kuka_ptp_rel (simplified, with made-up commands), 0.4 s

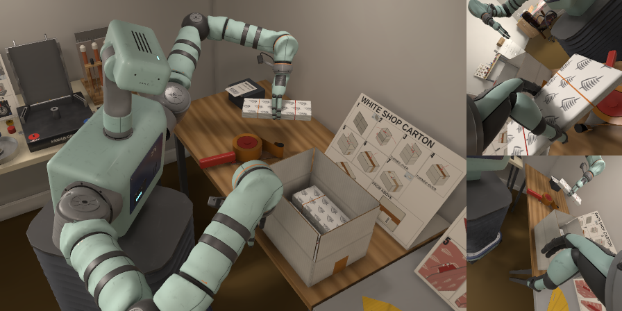R joints 89 62 -45 112 -103 106 130, 422 -118 293, 0 -21 -98, 0 98 -21, 53, tips 13 6 104, 18 72 105, 4 72 105. L joints 73 120 -75 99 -62 91 60, 356 478 222, 1 7 -100, -16 99 7, 81, tips 13 8 104, 18 -86 105, 4 -85 105. Torso joints 200. Base. Camera 541 -703 997, -21 74 -64, 96 27 0

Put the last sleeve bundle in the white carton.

R: GRIP(52.5)
L: PTP_REL {A1 5.06, A2 -14.25, A3 11.80, A4 2.28, A5 -10.43, A6 9.43, A7 7.38}
L: GRIP(66.0)
